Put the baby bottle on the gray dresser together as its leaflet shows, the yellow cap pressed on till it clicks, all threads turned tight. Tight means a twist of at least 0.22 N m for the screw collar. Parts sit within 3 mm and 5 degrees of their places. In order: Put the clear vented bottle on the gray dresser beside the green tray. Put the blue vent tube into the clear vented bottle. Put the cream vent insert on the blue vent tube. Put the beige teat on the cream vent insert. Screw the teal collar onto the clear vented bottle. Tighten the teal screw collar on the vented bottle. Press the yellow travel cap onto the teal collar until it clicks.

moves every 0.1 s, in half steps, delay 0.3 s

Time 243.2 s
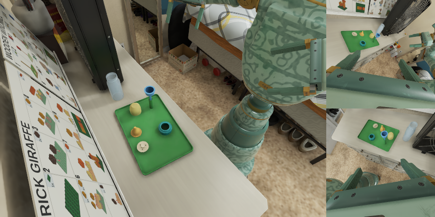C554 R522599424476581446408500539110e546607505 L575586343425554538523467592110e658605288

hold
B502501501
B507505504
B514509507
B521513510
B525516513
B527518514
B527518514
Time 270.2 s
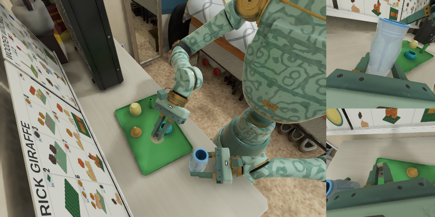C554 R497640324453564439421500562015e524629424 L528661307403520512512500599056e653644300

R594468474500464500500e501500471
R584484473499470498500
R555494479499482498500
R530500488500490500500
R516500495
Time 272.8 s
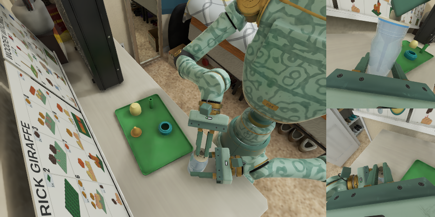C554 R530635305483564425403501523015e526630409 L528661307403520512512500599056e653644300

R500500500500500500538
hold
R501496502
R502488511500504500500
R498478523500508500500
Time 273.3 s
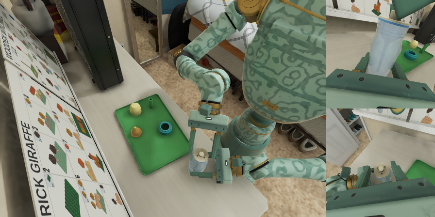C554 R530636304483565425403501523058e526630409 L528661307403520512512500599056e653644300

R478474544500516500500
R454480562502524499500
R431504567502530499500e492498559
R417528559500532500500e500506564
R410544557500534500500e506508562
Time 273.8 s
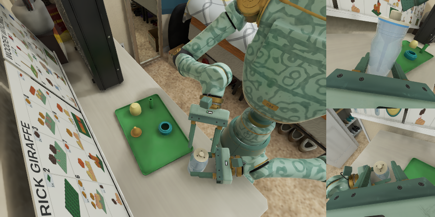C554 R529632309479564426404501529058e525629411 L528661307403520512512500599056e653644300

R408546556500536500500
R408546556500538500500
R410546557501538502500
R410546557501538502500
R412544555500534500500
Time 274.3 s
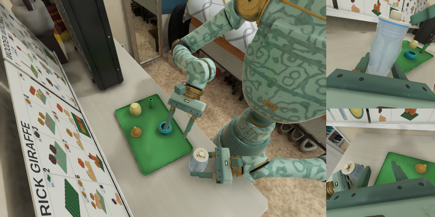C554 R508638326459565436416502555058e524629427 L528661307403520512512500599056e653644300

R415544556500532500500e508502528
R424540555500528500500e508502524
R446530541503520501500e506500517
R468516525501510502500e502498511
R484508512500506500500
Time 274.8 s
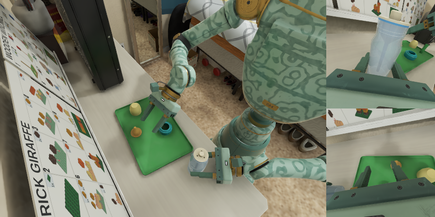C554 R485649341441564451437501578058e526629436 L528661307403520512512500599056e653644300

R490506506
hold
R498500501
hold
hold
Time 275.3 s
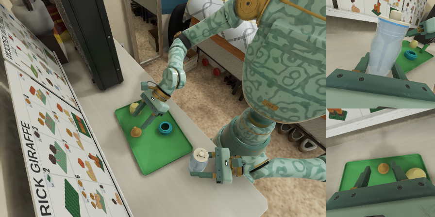C554 R476654347436565458446501584058e526629439 L528661307403520512512500599056e653644300

hold
R495512496
R487526491
R480546487
R479558485
R486552490
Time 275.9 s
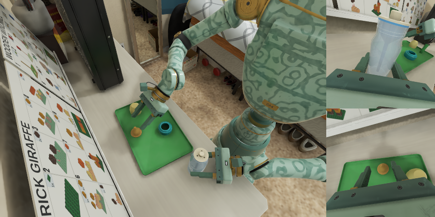C554 R475656347436565458446501584058e526629439 L528661307403520512512500599056e653644300

R495536496
R498518501
R500508500
hold
hold
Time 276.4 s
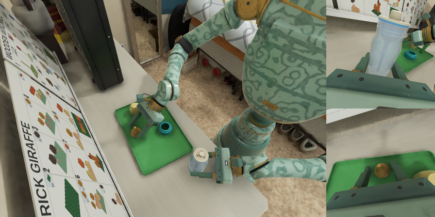C554 R471667345436564458446501584058e528632436 L528661307403520512512500599056e653644300

R500500500
hold
R500500500500500500470
hold
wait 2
R500496500
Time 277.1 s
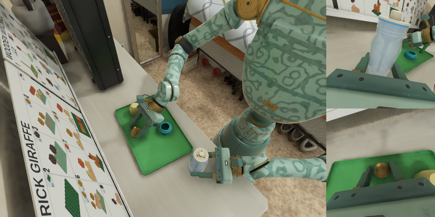C554 R471668345436564458446501584035e528632436 L528661307403520512512500599056e653644300

R500482500500498500496
R502462499500492500500
R511432495500484500500
R526410486500476500500
R552412474500472500500e479470508
R576426464500468500500e487482499
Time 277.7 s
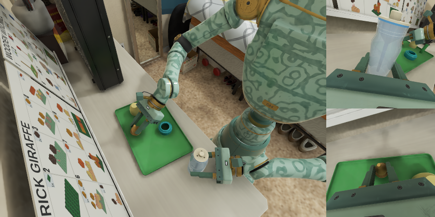C554 R472663345437564456443501582031e527630437 L528661307403520512512500599056e653644300

R591438457500464500500e489488490
R596442454500462500500
R601444453500462500500
R602446452500462500500
R602448452501464497500
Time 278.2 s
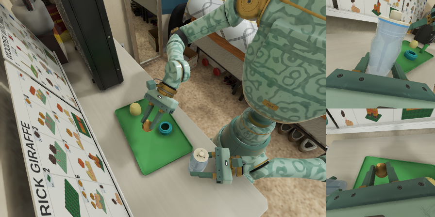C554 R489643336451564441423500564031e522624438 L528661307403520512512500599056e653643300

R602448452501464497500e490498447
R602458448499466498500e498506437
R597474448500472500500e503510434
R572488460500480500500e506510449
R543496475500488500500
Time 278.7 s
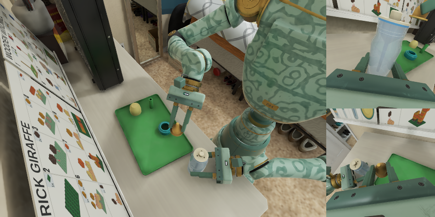C554 R515629323473565429407501536031e519621429 L528661307403520512512500599056e653644300

R520502487
R510500494500498500500
R505500497500498500500
R503500498
hold
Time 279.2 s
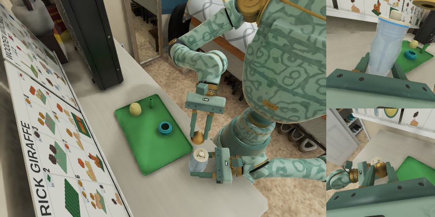C554 R528628315482565426403501524031e520624417 L528661307403520512512500599056e653644300

R502500499
hold
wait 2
R502500485
R506502468
R508506452
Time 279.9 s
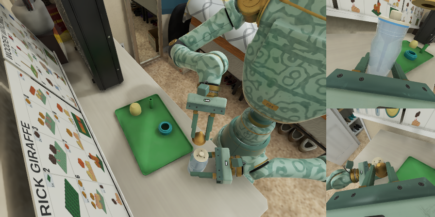C554 R529628315483565426403501523031e520624417 L528661307403520512512500599056e653644300

R509510450
R505518466
R501524487
R500524500
R501518502
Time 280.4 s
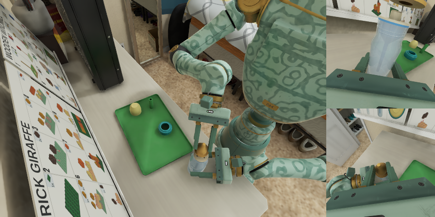C554 R530630305483565426403502523031e522625408 L528661307403520512512500599056e653644300

R500510500
hold
hold
R500500500500500500540
R500500500500500500540
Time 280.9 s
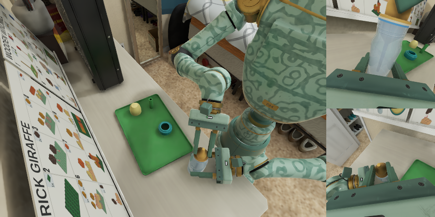C554 R530634305483565426403501523031e523627409 L528661307403520512512500599056e653644300

R500500500500500500539
hold
R501498502
R502488511503500498500
R501476523510502496500
R489476547519502493500
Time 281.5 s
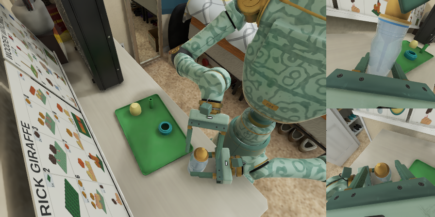C554 R530634305483565426403501523078e523627409 L528661307403520512512500599056e653644300

R479488568530504491500e470460519
R465510572536504489500e470464528
R458532564536504489500
R456546558537506488500
R457548555537506488500
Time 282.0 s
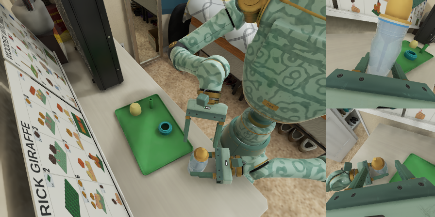C554 R528630314485574435403503526078e519621411 L528661307403520512512500599056e653643300

R459548554536506489500
R457546555537506491500
R457546555537506491500
R457548555537506491500
R456550561537506491500
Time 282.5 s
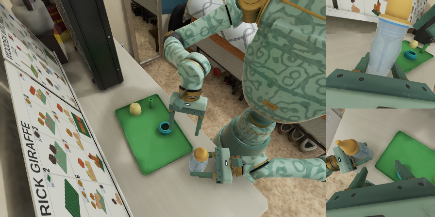C554 R518641329492592461405505531078e514614417 L528661307403520512512500599056e653644300

R456546561533506493500
R467536549525504494500
R480522532515502498500
R489510516507502500500
R494506509
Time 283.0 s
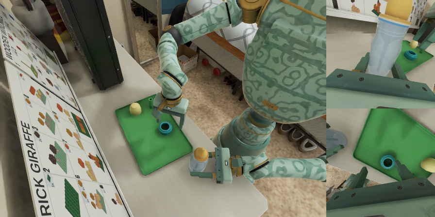C554 R507653345499600492407502538078e512610419 L528661307403520512512500599056e653644300

R497504507
R499502503502500499500
hold
hold
R500498500
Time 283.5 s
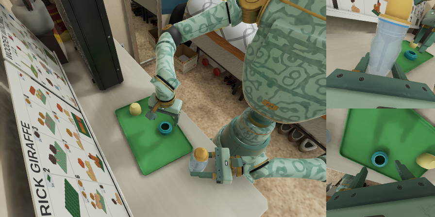C554 R504657350500600499408501539078e512610420 L528661307403520512512500599056e653644300

hold
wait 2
R499512498
R501526497
R501544494e515532493
R502554492
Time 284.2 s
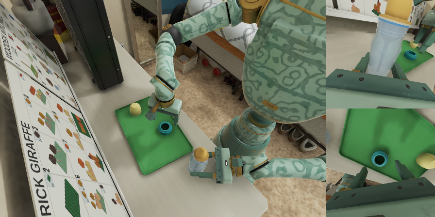C554 R504657350501600500408501539078e512610420 L528661307403520512512500599056e653644300

R501548494
R501532497
R500516500
R501508502
hold
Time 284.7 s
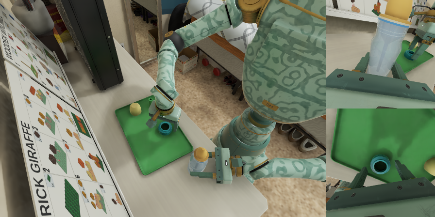C554 R503667348501600500408501539078e515616418 L528661307403520512512500599056e653644300

R500500500
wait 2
R500500500500500500460
R500500500500500500460
R500500500500500500460
R500498500500500500490
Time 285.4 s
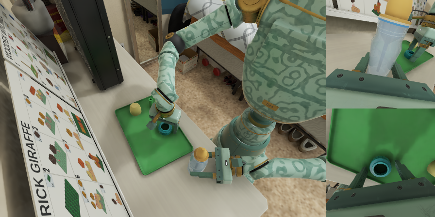C554 R503670348501600500408501539078e516617418 L528661307403520512512500599056e653644300

R500492500500498500490
R500478500500490500490
R501456497500478500500
R503430493500464500500
R508416483500452500500
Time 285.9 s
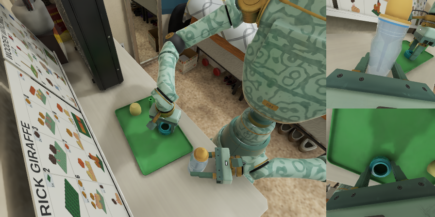C554 R503669348501600500408501539056e515617418 L528661307403520512512500599056e653644300

R515416472502446499500
R520422461502444499500
R524430452500444500500
R525438449500446500500
R525440449500444500500
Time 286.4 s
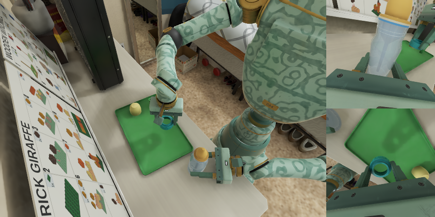C554 R505652345501600500400501505056e512609415 L528661307403520512512500599056e653644300

R526442451500444500500
R526440451500446500500
R527440445500444500500
R529440441500444500500
R536450437500446500500
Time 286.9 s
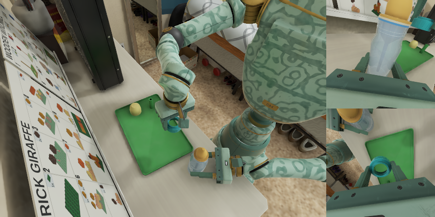C554 R512636332501600500410501456056e512601400 L528661307403520512512500599056e653644300

R542464431498450501500
R537480439498460501500
R527492457500474500500
R515500479499488498500e520512476
R507502489497494499500e511512488
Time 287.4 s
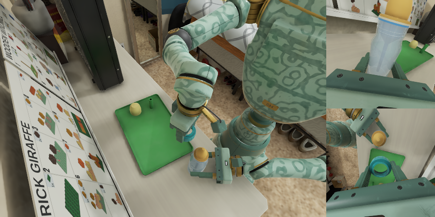C554 R520622316502600500442501418056e517593382 L528661307403520512512500599056e653644300

R504500495498496501500e506506494
R502500496
hold
hold
hold
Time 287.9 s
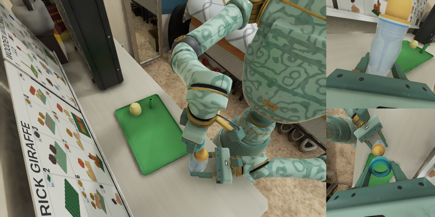C554 R524622309502600500454501411056e522593375 L528661307403520512512500599056e653644300

hold
R510500496498500501500
R521504492494500502500
R532514487487498506500
R535526488482498509500
R526538493480500510500
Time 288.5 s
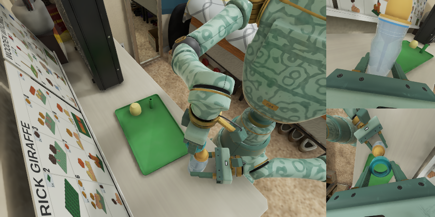C554 R525622309501600499454500411056e522594375 L528661307403520512512500599056e653644300

R511546498481500507500
R503542501484500505500
R501532502490500504500
R503522501
R500520500
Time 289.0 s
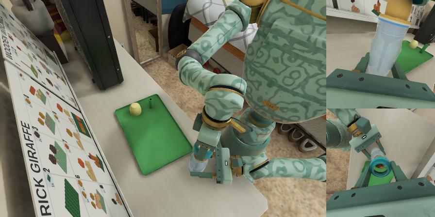C554 R531631307494599484456483412056e526608377 L528661307403520512512500599056e653644300

R500514500
R500510500
hold
R499504498504500500500
R498502497510500496500
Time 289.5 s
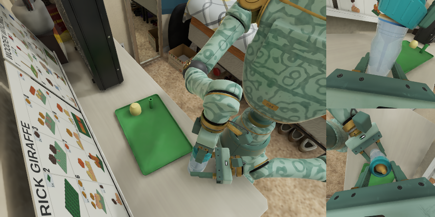C554 R531636307493598482456480413056e533620377 L528661307403520512512500599056e653644300

R499504498515500493500
R502504499516500492500
R500504500516500492500
R500504500516500492500
R500504500515500493500
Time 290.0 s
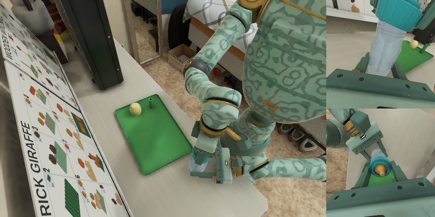C554 R531637306495599488455487411056e533617375 L528661307403520512512500599056e653644300

R499502498
R501502502505500497500
R501502502
hold
hold
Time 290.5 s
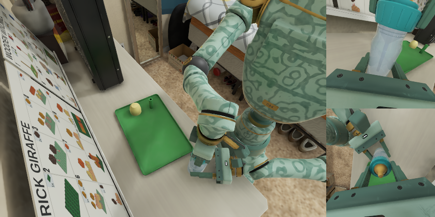C554 R531638306501600499455500411056e532611372 L528661307403521512512499599056e653644300

R501502502502528499500
R501504502502558499500
R501504502501586497500
R501504502499602498500
R500504500499614498500
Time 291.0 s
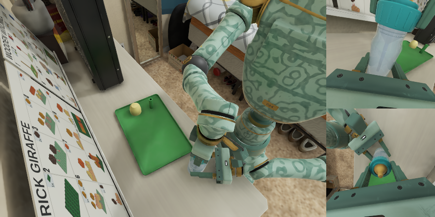C554 R531638306501600500443501418056e531610372 L528661307403521512512499599056e653643300

R500506500499616498500
R500506500499616498500
R500506500497614499500
R498506501497616499500
R498506501497618499500
